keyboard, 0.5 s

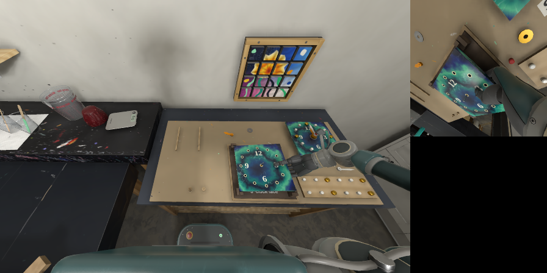R 309 558 252, -97 24 -1, 23 96 12, 5, tips 16 52 121, 21 73 125, 4 71 126, -13 69 122, -28 69 110. Base. Head 0 54. Camera 1441, 0 81 59, 100 0 0

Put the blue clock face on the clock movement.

> d9 f3 l3 z19 thumb -1 -17 3 index 0 9 0 middle 0 7 0 ring 0 7 0 little 0 6 0
